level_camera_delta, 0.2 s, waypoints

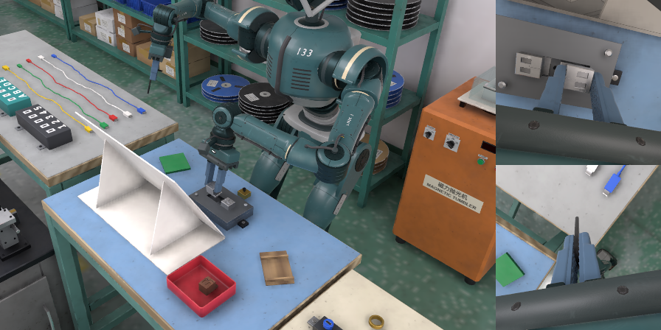R -300 780 1620, -23 97 -10, -1 10 100, 5. L -74 886 1159, -18 97 -18, -70 1 72, 30. Base. Camera 956, 1 58 82, 100 -2 0

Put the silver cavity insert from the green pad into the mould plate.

R500500500500500500495 L500504501500500500471 B500500500
